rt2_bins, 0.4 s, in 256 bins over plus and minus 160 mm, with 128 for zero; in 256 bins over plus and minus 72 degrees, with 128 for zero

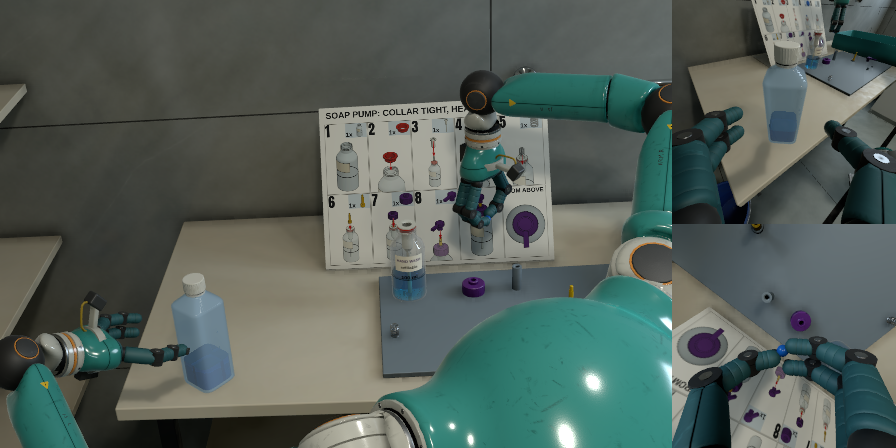R 532 -362 935, -1 -1 -100, -12 99 -1, 2, tips 0 -12 129, 12 9 131, -12 5 129. L 608 229 931, 22 -90 -37, -97 -23 -1, 90, tips 0 54 145, 12 -53 147, -12 -53 146. Base. Camera -578 674 1768, 73 -48 -48, -58 -81 -7

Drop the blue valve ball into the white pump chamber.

0 163 187 153 128 128 128 254 128 128 128 128 128 128 128 128 128 128 128 128 128 128 128 71 128 128 128 128 128 128 128 128 128 128 128 128
